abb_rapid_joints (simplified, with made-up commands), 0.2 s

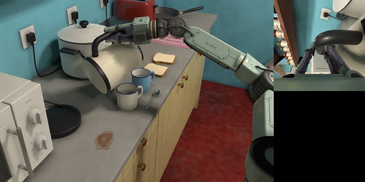R joints 90 100 -70 85 -48 34 49, 823 -329 295, 95 28 -15, -9 -21 -97, 22. Torso joints 618. Camera 345 530 681, 33 -77 -54, -92 -40 2
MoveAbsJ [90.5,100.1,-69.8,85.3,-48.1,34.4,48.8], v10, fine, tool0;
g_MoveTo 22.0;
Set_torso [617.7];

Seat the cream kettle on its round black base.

MoveAbsJ [90.5,100.1,-69.5,85.4,-48.0,34.4,48.6], v30, fine, tool0;
g_MoveTo 0.5;
